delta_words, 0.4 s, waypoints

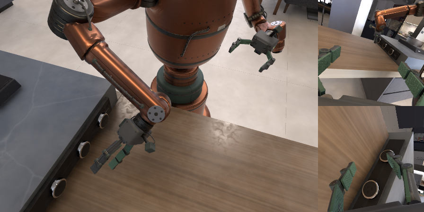R -175 708 352, -65 63 -43, -40 -76 -51, 82. L 355 614 776, -70 7 -71, -71 -13 69, 138. Camera 815, 0 76 65, 100 0 0

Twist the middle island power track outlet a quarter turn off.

R left 57 down 32 away 72 tipnear 1 cw 2 tipleft 15 L right 0
